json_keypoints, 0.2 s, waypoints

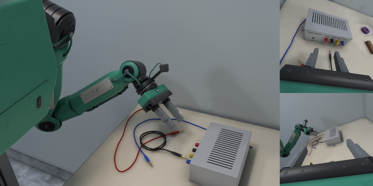R 564 -96 230, -7 98 -17, 97 3 -23, 110. L 399 334 95, 76 -29 -59, -23 -96 18, 44. Camera 597 -361 631, -35 78 -51, 93 37 -6
{"right": {"points": [571.6, -214.4, 250.4, 500.4, -98.1, 245.4, 626.8, -94.7, 215.1]}, "left": {"points": [308.7, 368.9, 165.3, 392.2, 303.8, 100.3, 406.6, 365.0, 89.0]}}

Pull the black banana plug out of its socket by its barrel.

{"right": {"points": [571.5, -214.2, 250.5, 500.3, -97.8, 245.4, 626.7, -94.5, 215.3]}, "left": {"points": [305.0, 393.3, 181.8, 387.0, 322.4, 119.5, 405.2, 388.6, 107.2]}}
